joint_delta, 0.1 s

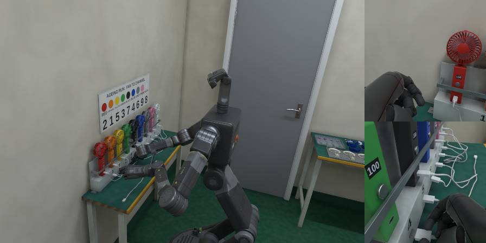R joints 47 -2 -64 52 -9 -93 154, 594 -95 31, 60 -3 -80, -3 -100 2, 4, tips 17 33 106, 18 60 108, 6 44 68, -10 42 60, -22 41 54. L joints 10 59 -45 129 -25 -64 129, 442 251 161, 67 -34 -67, -67 -66 -34, 12, tips 18 -28 107, 17 -66 108, 6 -44 74, -10 -40 66, -22 -39 60. Torso joints 352. Base. Camera -255 1359 1023, 30 -87 -38, -93 -35 7

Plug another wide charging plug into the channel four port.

R500500500499500500500496t501506498i501493497m501500500r500500500l501500500 Lt500500500i500500500m500500500r500500500l500500499 B500500500
